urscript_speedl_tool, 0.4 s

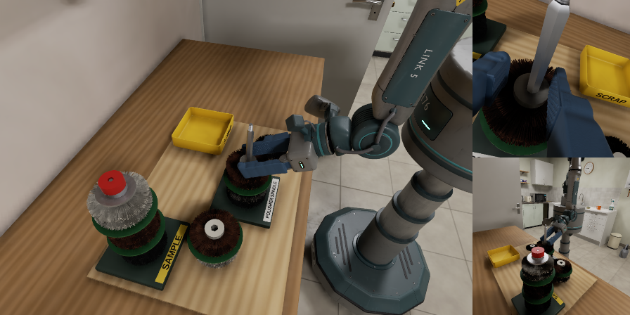R 33 434 414, -85 47 23, 25 -2 97, 43. Camera 1443, 1 74 67, 100 -1 0

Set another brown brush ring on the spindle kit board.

speedl(in_tool([0.000, 0.000, 0.000, 0.00, 0.00, 0.00]), a=5)
rq_move(175)
